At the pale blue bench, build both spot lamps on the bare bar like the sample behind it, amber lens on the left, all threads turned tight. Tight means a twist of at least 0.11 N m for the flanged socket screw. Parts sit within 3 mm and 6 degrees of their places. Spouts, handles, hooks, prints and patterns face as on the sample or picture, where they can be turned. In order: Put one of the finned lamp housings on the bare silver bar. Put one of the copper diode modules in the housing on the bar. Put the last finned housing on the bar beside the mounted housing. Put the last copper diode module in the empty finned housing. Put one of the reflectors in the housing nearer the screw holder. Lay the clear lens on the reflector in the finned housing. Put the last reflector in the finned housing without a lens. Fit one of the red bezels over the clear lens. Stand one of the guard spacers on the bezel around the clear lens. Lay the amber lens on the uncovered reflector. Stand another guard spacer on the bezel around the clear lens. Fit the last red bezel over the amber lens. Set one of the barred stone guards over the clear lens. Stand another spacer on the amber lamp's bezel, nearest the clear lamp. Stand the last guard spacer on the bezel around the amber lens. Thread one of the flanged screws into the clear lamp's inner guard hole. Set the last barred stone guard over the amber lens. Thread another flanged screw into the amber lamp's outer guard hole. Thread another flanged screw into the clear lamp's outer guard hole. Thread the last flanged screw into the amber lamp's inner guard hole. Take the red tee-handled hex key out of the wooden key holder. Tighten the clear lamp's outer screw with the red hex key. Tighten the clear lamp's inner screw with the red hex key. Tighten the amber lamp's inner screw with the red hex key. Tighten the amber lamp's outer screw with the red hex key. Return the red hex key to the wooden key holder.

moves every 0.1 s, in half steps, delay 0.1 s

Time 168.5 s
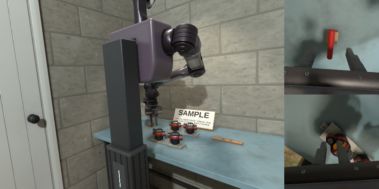C507 R517584517500600500599500512022e583491491 L513579592500600500433500426065e450473579

R580494476499474501500e567486461
R595500471500468500500
R604500468500466500500
R606498468500466500500
R605498470500464500500
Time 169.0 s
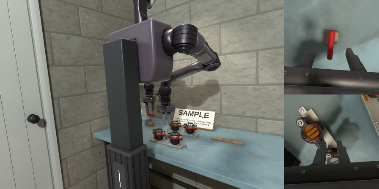C507 R542582511500600500592500539022e604484476 L514579592500600500433500426065e450473579

R604500468500464500500e559462434
R604500468500466500500e551456435
R605498470500466500500e545462430
R604498468500464500500e536468430
R605500467501464499500e530468429
